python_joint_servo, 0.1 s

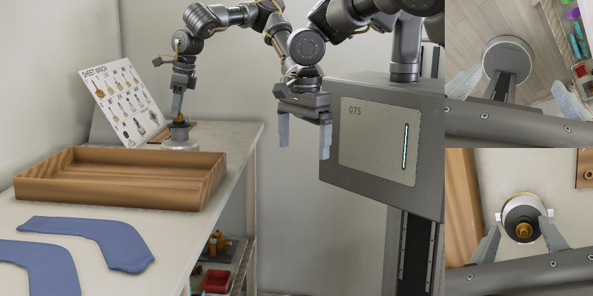R joints 24 131 -23 115 -70 27 -36, 285 -629 151, 17 -13 -98, -62 -79 0, 61. L joints 143 -3 -95 113 -56 45 -143, 313 -43 169, 0 0 -100, 0 -100 0, 110. Torso joints 565. Base. Camera 1045 721 468, -55 -79 -27, -82 57 -2
right.servo_j([0.424, 2.293, -0.401, 2.000, -1.226, 0.469, -0.634])
right.gripper.move(0.061)
left.servo_j([2.504, -0.046, -1.659, 1.967, -0.984, 0.784, -2.494])
left.gripper.move(0.110)
torso.move(0.565)
base.move(0.000, 0.000, 0.000)

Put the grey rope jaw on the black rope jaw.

right.servo_j([0.247, 2.301, -0.260, 1.886, -1.208, 0.479, -0.560])
right.gripper.move(0.066)
left.servo_j([2.503, -0.047, -1.661, 1.965, -0.984, 0.785, -2.496])
